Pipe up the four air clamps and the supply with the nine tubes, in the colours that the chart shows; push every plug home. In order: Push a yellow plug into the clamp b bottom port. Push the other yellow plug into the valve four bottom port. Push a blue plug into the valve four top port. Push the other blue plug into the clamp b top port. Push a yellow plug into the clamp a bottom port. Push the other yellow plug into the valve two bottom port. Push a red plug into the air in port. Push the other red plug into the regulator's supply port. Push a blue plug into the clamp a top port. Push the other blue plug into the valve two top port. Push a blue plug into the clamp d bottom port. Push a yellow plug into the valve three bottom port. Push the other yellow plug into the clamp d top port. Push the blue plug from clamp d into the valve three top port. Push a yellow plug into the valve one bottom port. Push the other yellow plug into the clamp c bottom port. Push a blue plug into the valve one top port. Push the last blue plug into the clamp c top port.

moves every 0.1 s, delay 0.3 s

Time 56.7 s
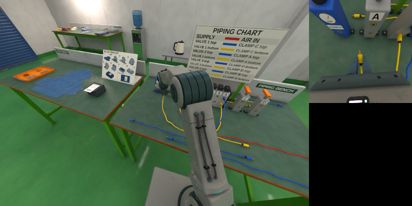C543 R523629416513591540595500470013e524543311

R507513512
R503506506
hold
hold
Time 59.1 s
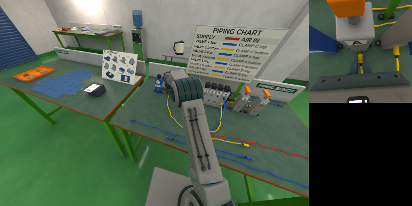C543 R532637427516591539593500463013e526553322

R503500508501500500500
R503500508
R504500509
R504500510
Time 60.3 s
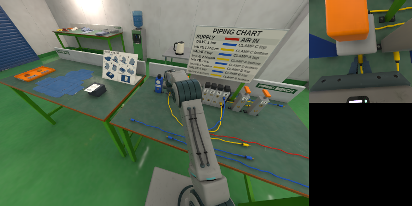C543 R533636430515592536593500463013e528556325

R501501502
R501500502501500500519
R501500501502500500500
R500500499
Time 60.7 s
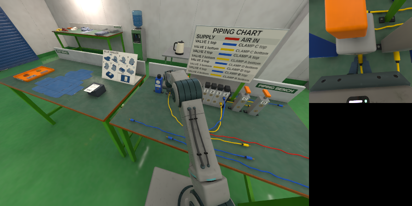C543 R533636430515591538593500463013e527556325

R497493494
R496485491
R497474482500501500500
R500465473500503500500
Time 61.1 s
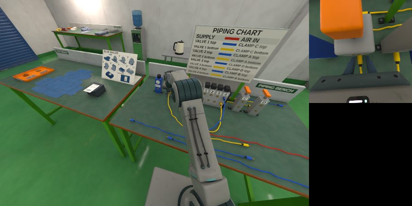C543 R533636430515591539593500463032e527554323

R507458462500506500500
R515458454500509499500
R523463450499512499500
R530471449499515500500
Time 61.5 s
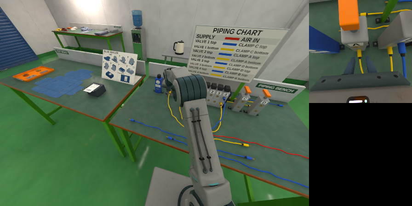C543 R532625422516590539592501461032e526544313

R540483449499517500500
R547494450499519500500
R552501450499520500500
R554503451499521500500
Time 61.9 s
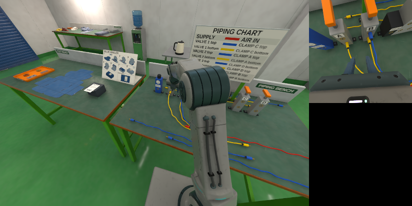C543 R542612402523591536584501445032e529531296

R554503451500521500500
R553503451500520500500
R552504451499520499500
R552503451499520499500
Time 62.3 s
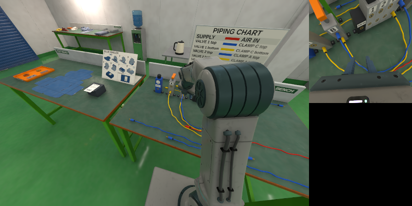C543 R562612382531591528566501425032e534525284

R552503451499521500500
R553503451500520500500
R553503451500520500500
R552504452500520499500
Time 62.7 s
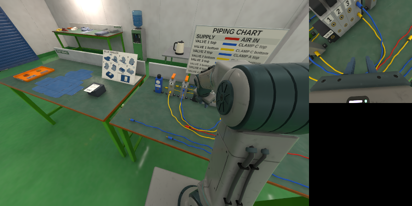C543 R583613363538591519543500410032e539521275

R551505452499520500500
R550508453499520500500
R546516457499519500500
R540525462500518499500
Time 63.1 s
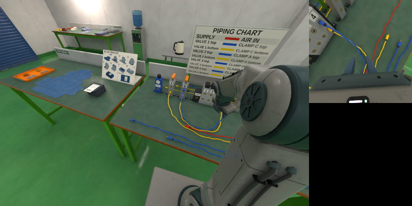C543 R604615343542591508516501401032e544520270

R535533467500517499500
R532535470500515500500
R526531476500512500500
R518522483500508500500
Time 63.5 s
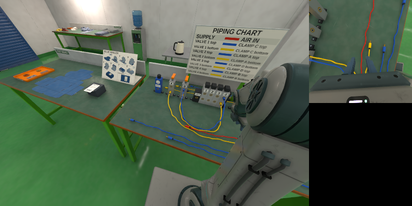C543 R621622326542591496491500400032e546522276

R508511491500505500500
hold
R500500500
hold
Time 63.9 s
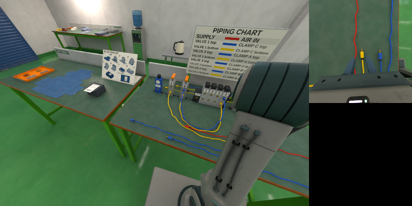C543 R630633317541591490476500403032e550525286

hold
R502510500500499500495
R503520499500499500491
R504529499
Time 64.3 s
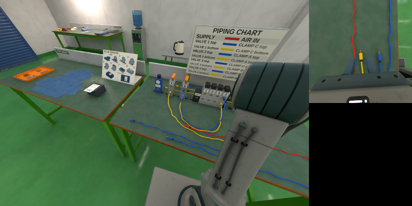C543 R631634317540591489474500403032e550525286

R503529499
R503522499500499499500
R502513500
R501507500
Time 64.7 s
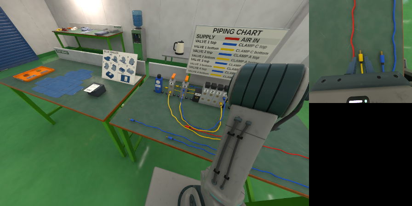C543 R632643317541591490475500403023e552529293

R501505500
R501503499
R501502499500500501477
hold
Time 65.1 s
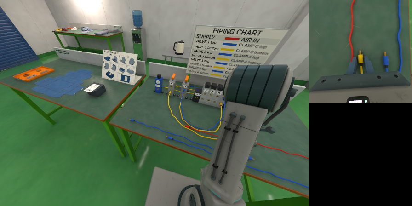C543 R633647317541590490476500403023e553531297

R501502499500500500500
hold
hold
hold
